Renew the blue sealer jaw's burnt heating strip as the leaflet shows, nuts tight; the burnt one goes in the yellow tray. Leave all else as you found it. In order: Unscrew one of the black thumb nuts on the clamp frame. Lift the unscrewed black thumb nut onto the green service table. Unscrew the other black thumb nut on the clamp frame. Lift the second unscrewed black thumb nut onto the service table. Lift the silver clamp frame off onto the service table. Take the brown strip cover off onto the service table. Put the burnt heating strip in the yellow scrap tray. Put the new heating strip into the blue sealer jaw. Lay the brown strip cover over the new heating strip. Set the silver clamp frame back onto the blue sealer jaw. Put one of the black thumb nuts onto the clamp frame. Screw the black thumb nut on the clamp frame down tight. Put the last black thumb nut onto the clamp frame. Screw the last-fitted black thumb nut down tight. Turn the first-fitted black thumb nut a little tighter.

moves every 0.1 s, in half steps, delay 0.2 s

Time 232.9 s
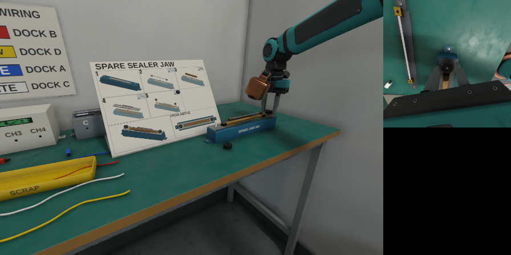C522 R580554427500600500560499420034

R500496497503650500500
R499496498502650499500
R499496498500650500500
R499498498500650500500
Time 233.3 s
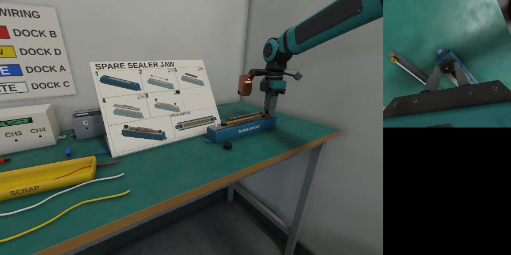C522 R580554427500600500483500401034

R500498497500650500500
R500498497502650499500
R500498497502648499500
R500498497502648499500
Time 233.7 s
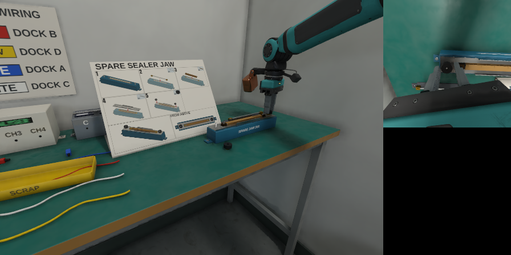C522 R580554427500600499411500454034

R500496497502650499500
R499496498502650499500
R499498498500650500500
R499498498500650500500
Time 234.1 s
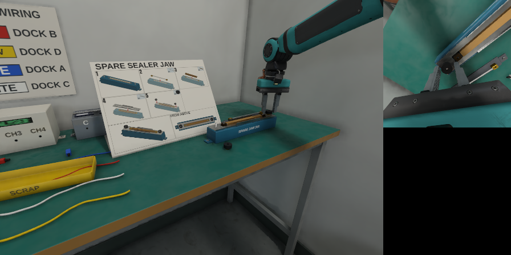C522 R580554427500600500405500532034

R500498497500650500500
R500498497500650500500
R500498497502650499500
R499498498500650500500
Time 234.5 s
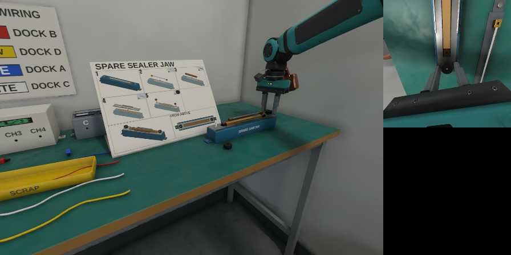C522 R580554427500600500449500586034

R499498498500650500500
R500496500500648500500
R502498499500648500500
R500496497500642500500
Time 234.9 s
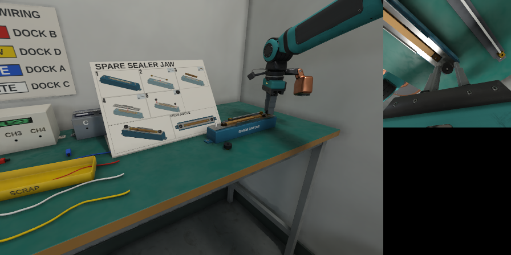C522 R580555427500600500537500593034

R500498497500606500500
hold
hold
hold
